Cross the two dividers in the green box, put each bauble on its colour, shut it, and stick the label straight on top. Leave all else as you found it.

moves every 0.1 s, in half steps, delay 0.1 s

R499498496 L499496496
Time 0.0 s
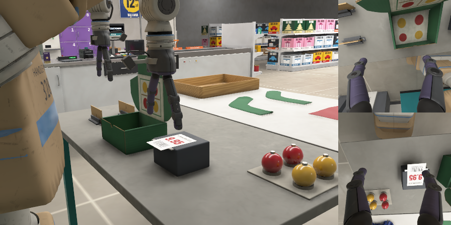C514 R496543421500600500456500590126t500426646i500574647e501464367 L444531519500600500544500410126t500575646i500426647e393450501

R499492496 L499492496e506490494
R499478496e504500507 L500478497e507466487
R499460496e506488509 L497460497e509442480
R500448497e500470508 L499446496e509430477
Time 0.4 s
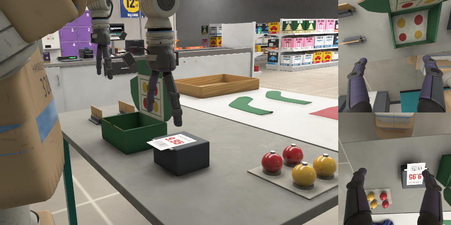C514 R496539421500600500456500590126t500426646i500574647e502462368 L444527519500600500544500410126t500575646i500426647e393443498

R500442497e491454506 L499440496e510430476
R497446497e492454503 L499444499e511436480
R497454497e494458503 L499452499e510444484
R497460497e496462504 L499458499e510448487
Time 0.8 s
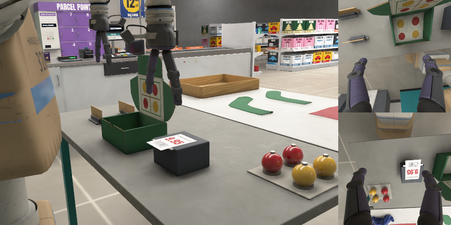C514 R496528421500600500456500590126t500426646i500574647e501453368 L444516519500600500544500410126t500575646i500426647e395429493

R499470496e500468503 L499468496e511452492
Le511468494
R499496496
hold
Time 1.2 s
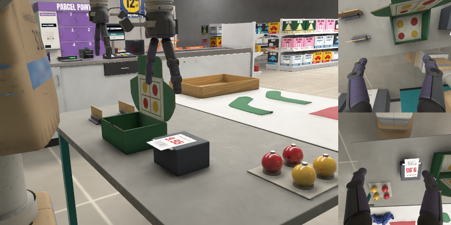C514 R496525421500600500456500590126t500426646i500574647e501449368 L444513518500600500544500410126t500575646i500426647e396423492

hold
hold
hold
L496496499501498499500
L490496504500490497500
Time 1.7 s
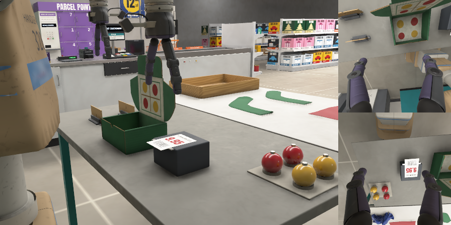C514 R496525421500600500456500590126t500426646i500574647e501448368 L444513518500600500544500410126t500575646i500426647e395423492

L482494510500480494500
L473494515499472493500
L465496518497464492500e460510505
L460498520494454489500e453512507
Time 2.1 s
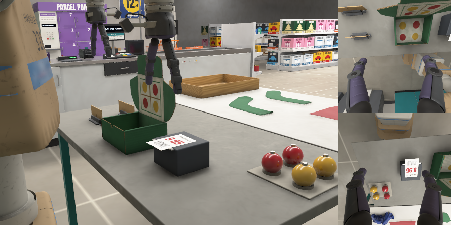C514 R496525421500600500456500590126t500426646i500574647e501449368 L440512521504600499557497418126t500575646i500426647e388424493

L456504518493446487500e441520511
L453512515490440484500e433532515
L453522510485436484500e429544517
L458532503479432484500e429554519
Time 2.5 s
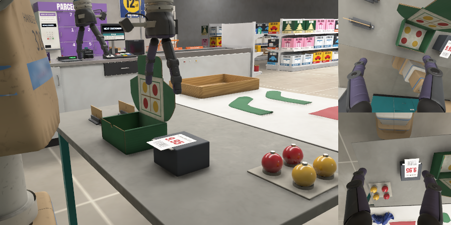C514 R496525421500600500456500590126t500426646i500574647e501449368 L432515526515599497584485447126t500575646i500426647e373431495

L466544494473430484500e432564522
L479554482466430486500e436576524
L495560469462432487500e449586525
L513566453456434490500e462596530
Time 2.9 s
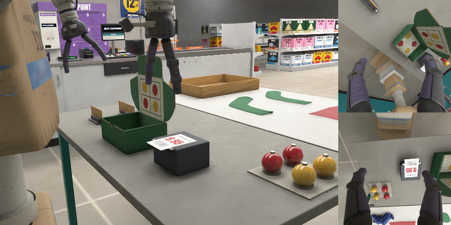C514 R496525421500600500456500590126t500426646i500574647e501449368 L426526523532593485595468505126t500575646i500426647e359446500

L533566439453440496500e480600534
L551562427451448498500e498602535
L565554418450456504500e518600538
L578544408450462507500e534594540
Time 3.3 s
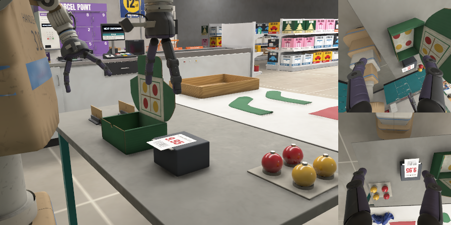C514 R496525421500600500456500590126t500426646i500574647e501449368 L434538511542586471585474546126t500575646i500426647e358466506

L583532401456468513500e555582538
L583520399462474518500
L578508400469478522500e580548533
Re494500506 L568500407476482524500e589526527
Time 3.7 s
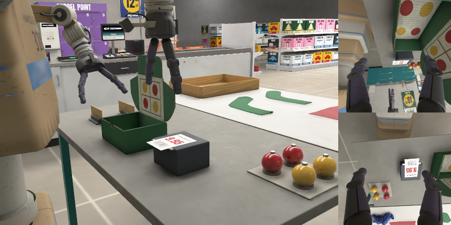C514 R496525421500600500456500590126t500426646i500574647e501448368 L452545491541579455574500568126t500575646i500426647e371480514

L558494414484486527500e595506525
L547492428494486528500e596488520
L536490442503484528500e589472510
L526490458510484527500e585458503
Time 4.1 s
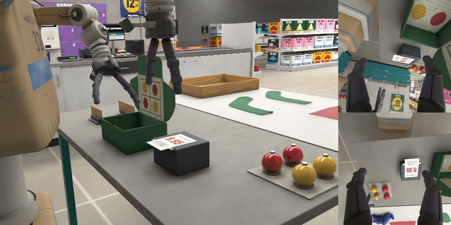C514 R496525421500600500456500590126t500426646i500574647e501448368 L463545475531582452564520574126t500575646i500426647e390478517

L519490473515482527500e581448496
L514488489521480524500e571440492
L508488503524478519500e559440483
L507482513525476514500e550440482
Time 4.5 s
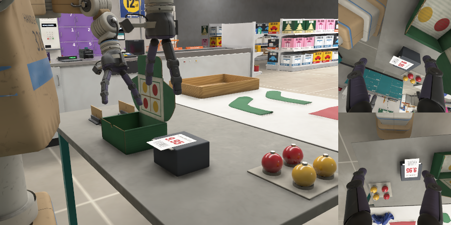C514 R496525421500600500456500590126t500426646i500574647e501449368 L467544471521591465549521585126t500575646i500426647e404467516

L504484518524476513500e541444482
L501484524523478509500e530444479
L501482524521480507500e524448479
L500482523518484504500e520458480
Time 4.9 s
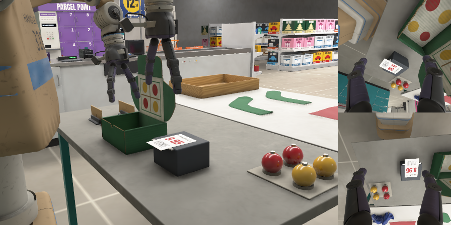C514 R496525421500600500456500590126t500426646i500574647e501448368 L468541476518597484533509594126t500575646i500426647e411455512

L498486518516486501500e513468485
L499488513511490500500e510476487
L499492507507494501500
hold
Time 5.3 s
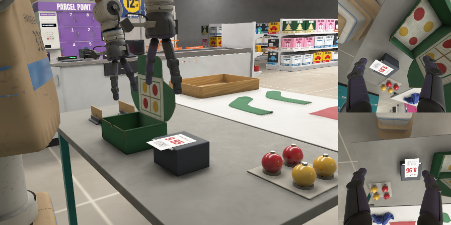C514 R496525421500600500456500590126t500426646i500574647e501448368 L468539481517598495525501597126t500575646i500426647e413450509

hold
hold
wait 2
L497494494
hold
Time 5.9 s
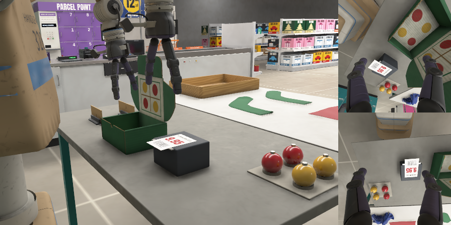C514 R496525421500600500456500590126t500426646i500574647e501448368 L468539481517599496524500597126t500575646i500426647e413450509

hold
hold
B500502500
B500508500
B501518500
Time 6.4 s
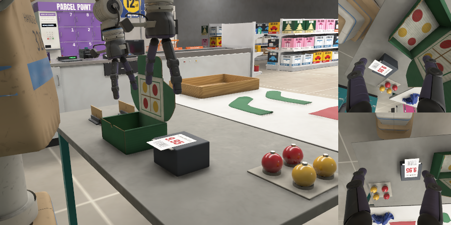C514 R496525421500600500456500590126t500426646i500574647e500448369 L467538481517599496524500597126t500575646i500426647e412450510

B501529500
L497498503 B501539501
B501547501
B502555501
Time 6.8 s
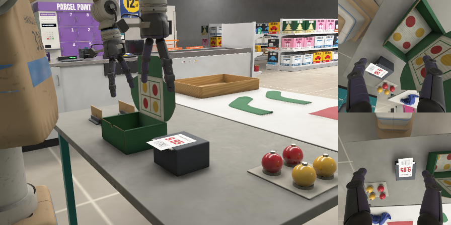C514 R491525433500600500456500590126t500426646i500574647e494448383 L462538493517599496524500597126t500575646i500426647e406450524

B502562501
B502566501
B502568501
B502566501
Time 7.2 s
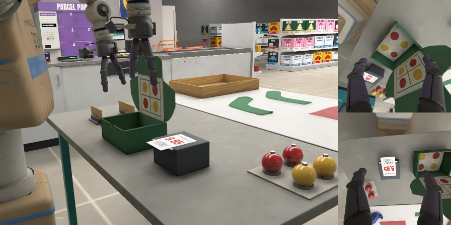C514 R480525456500600500456500590126t500426646i500574647e483448407 L451538516517598496524500597126t500575646i500426647e395450547

B502566501
B502561501
B502555501
B502548501
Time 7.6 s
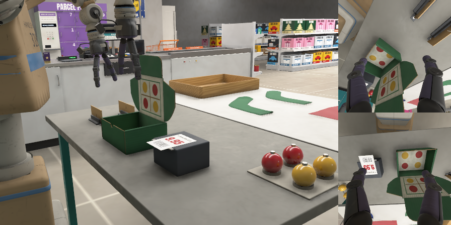C514 R469525481500600500455500590126t500426646i500574647e473448430 L440538540517598496524500597126t500575646i500426647e384450571

B501538501
B501529501
B501519501
hold
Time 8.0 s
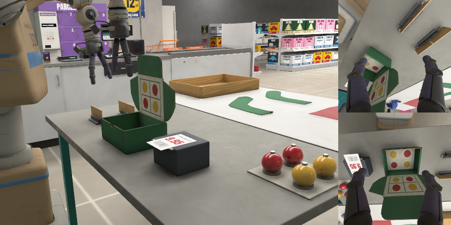C514 R462525494500600500455500589126t500426646i500574647e468448442 L433538554517598496523500597126t500575646i500426647e379449582

hold
hold
hold
hold
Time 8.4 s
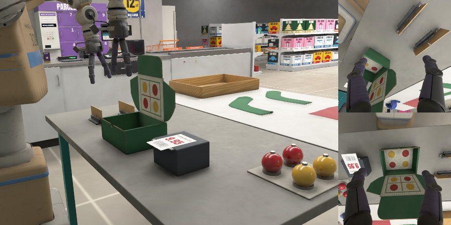C514 R463525494500600500455500589126t500426646i500574647e468448442 L433538554517599496523500597126t500575646i500426647e378450583

hold
hold
hold
R507500479t500506500i500493500e511494486 L494502500501506501500t500493500i500507500
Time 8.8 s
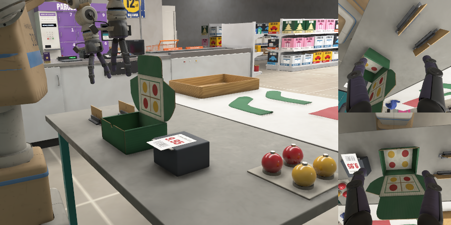C514 R462525495500600500455500589126t500426646i500574647e468448442 L433538555517598496523500597126t500575646i500426647e378450583

R517502460t500512500i500488500e526486466 L486510508503514503500t500488500i500512500
R531506432501500499500t500511500i500489500e541476439 L477520517504524504500t500489500i500512500
R543510410t500509499i500490499e546470418 L472526522506532506500t500491500i500511500e486528514
R550512394501500499500t500507500i500489500e544466405 L467530524504536507500t500493500i500511500e486538517
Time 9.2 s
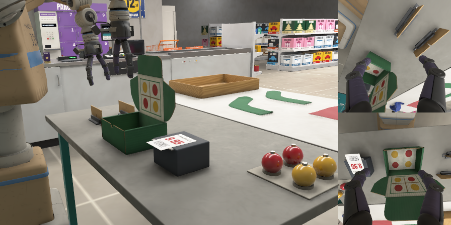C514 R467526486501600500455500589108t500437646i500562647e476444430 L430542558514599496535499594108t500563646i500438647e376453584

R550512394501500499500t500506500i500489500e540478407 L466532525504538507500i500511500
R549512396t500506500i500488500 L465534527507538507500t500495500i500511500
R549512393500500497500t500506500i500489500 L466534528507540507500t500494500i500511500
R551512393t500507500i500489500 L467532527507540507500t500492500i500511500
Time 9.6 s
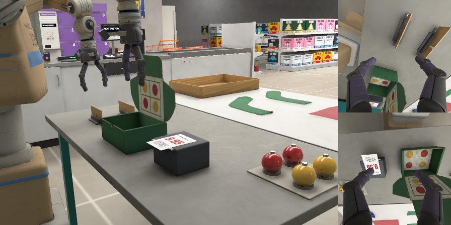C514 R478529465502600502455499589087t500445646i500549647e484441410 L423549563508600496559498581088t500555646i500451647e373458587

R551512393t500508500i500495500 L465532527507538507500t500492500i500511500e491532508
R551512396500500497500t500508500i500495500 L466530525507536507500t500492500i500512500
R550512394t500508500e506512401 L472526522504532507500t500492500i500512500
R550512397500500497500t500499500i500495499 L479518515504524504500t500492500i500512500
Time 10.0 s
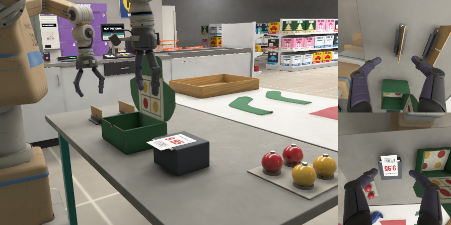C514 R490532441504600503455499589068t500456646i500540647e488444388 L416557570501600499580500560062t500544646i500466647e370463589

R550512394t500511499i500477496 L486510508503516503500t500493500i500513500
R551512396500500497500t500504500i500495500 L492504503t500489500i500506500
R551512393t500517498i500483497 Lt500488500i500506500
R551512396500500497500t500498500i500512501e478528418 Lt500487500
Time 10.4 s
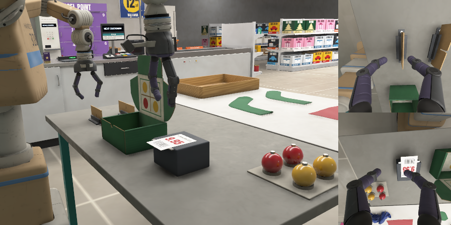C514 R499535422505600503455499589049t500462646i500528645e486450367 L414558571500600500584500554042t500534647i500476647e370464589

R550512397i500511501e475528424 Lt500497499i500503499
R551512396500500497500e473532431 Lt500491497i500515495
R550512397499500496500e473532439 Lt500495500i500501500
R547512403499500496500e476528453 Lt500491498i500510497
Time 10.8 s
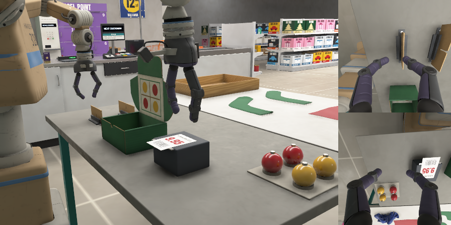C514 R510538401505600505455498589060t500461646i500537646e480457352 L414558571500600500584500554023t500524645i500485645e370464589

R543508413e479524462 Lt500499501i500494502
R533504434500502497500i500501500e486514477
R520502461e493510487
R510498482e499504496
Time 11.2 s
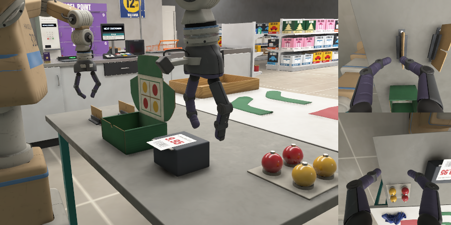C514 R518541385507600505455498589062t500460646i500538646e476461345 L414558571500600500584500554022t500521646i500482646e370464589

Re503498503
R499496501499500499500
hold
R497498500
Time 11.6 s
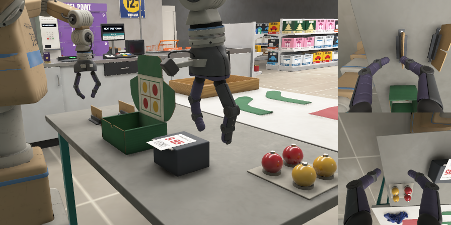C514 R519541384507600504455499589062t500460646i500539646e476461345 L414558571500600500584500554024t500521646i500480646e370464589

hold
R496496499
R494494500 L497498503
hold
hold
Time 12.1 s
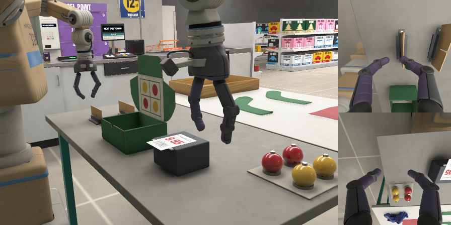C514 R519540384508600504455499589062t500460646i500539646e476461345 L414558572500600500584500554024t500521646i500480646e370464589

hold
L504508507
L513522516
L520536526e523526500
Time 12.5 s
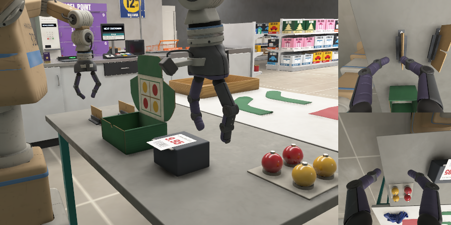C514 R519540384508600504455499589062t500460646i500539646e476461345 L415560573500600500584500554024t500521646i500480646e371465589

L521544527e521536502
L513544518501502499500e514536503
L504540507e508536503
L499534501
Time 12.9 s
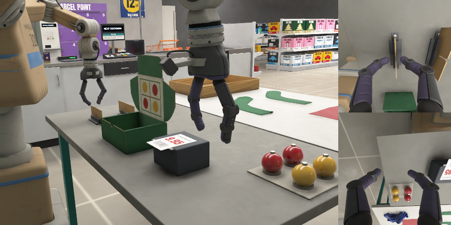C514 R519540384508600504455499589062t500460646i500539646e476461345 L419569577500600500584500554024t500521646i500480646e374473589

L497526500
L497514500
hold
hold
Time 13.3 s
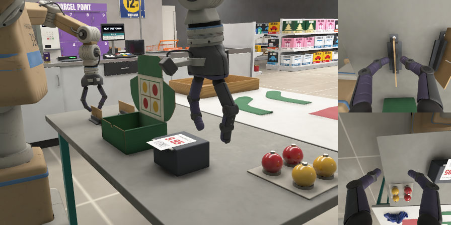C514 R519540384508600504455499589062t500460646i500539646e476461345 L418574577500600500584500554024t500521646i500480646e375475589

hold
L499498499t500496500i500505500
hold
Lt500496500
Lt500496500i500505500
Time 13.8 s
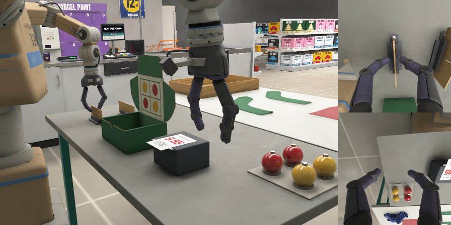C514 R519540384508600504455499589062t500460646i500539646e476461345 L419574577500600500584500554017t500518646i500484647e375475589

Lt500496500i500505500
Lt500496500i500505500
L497498500t500496500i500505500
Lt500496500i500505500
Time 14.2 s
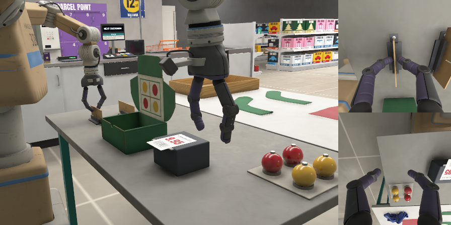C514 R519540384508600504455499589062t500460646i500539646e476461345 L419574577500600500584500554008t500513646i500489647e375475589

Lt500496500i500505500
Lt500496500i500505500
Lt500499500i500501499
Lt500495497i500510495
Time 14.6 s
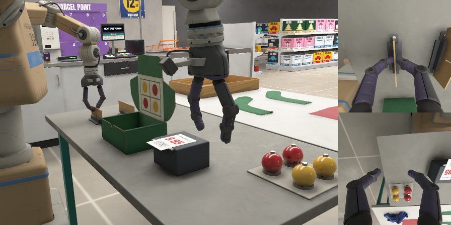C514 R519540384508600504455499589062t500460646i500539646e476461345 L418574577500600500584500554000t500509646i500493647e375475589

Lt500489494i500518490
Lt500485492i500523487
hold
L499488499
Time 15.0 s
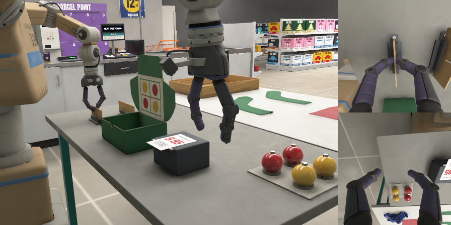C514 R519540384508600504455499589062t500460646i500539646e476461345 L418574577500600500584500554000t500508645i500494646e375475589

L499472499
L500458500500494500500
L500454503500482500500
L501454501500472500500
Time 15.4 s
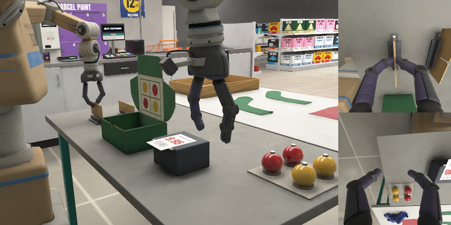C514 R519540384508600504455499589062t500460646i500539646e476461345 L419567577500600500581500558000t500508645i500494646e373472590

L503458500500464500500
L504460501500460500500
L506462503500458500500
L507466504499460501500
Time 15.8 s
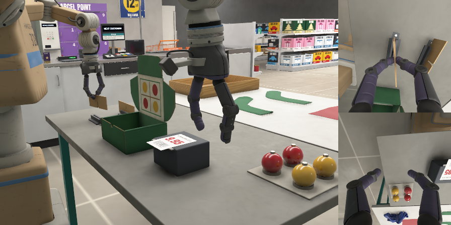C514 R519540384508600504455499589062t500460646i500539646e476461345 L420559578500600501562499578000t500508645i500494646e372469589

L513472507500460500500e513486496
L517478509500460500500e518476493
L521484510500460500500e527478490
L525488511500460500500
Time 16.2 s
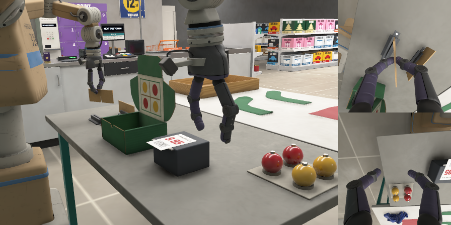C514 R519540384508600504455500589062t500460646i500539646e476461345 L424555580500600500538500593000t500508645i500494646e375465588

L530492513500460500500
L531494514500460500500
L532496516500460500500
L532498516501460499500
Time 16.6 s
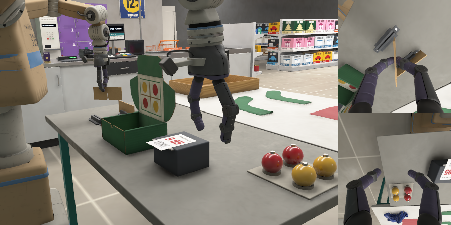C514 R519540384508600504455500589062t500460646i500539646e476461345 L430554583500600500509500600000t500508645i500494646e381465587

L532498516501460499500
L532498516501460499500
L531500514500460500500
L531504514500460500500
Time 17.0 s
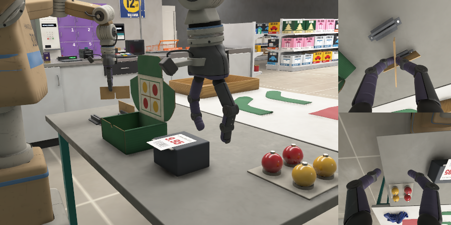C514 R519540384508600504455499589062t500460646i500539646e476461345 L438554586500600500480500598000t500508645i500494646e387466585

L531506514501460499500
L528508514501462499500
L527508513501466499500
L521508510500472500500
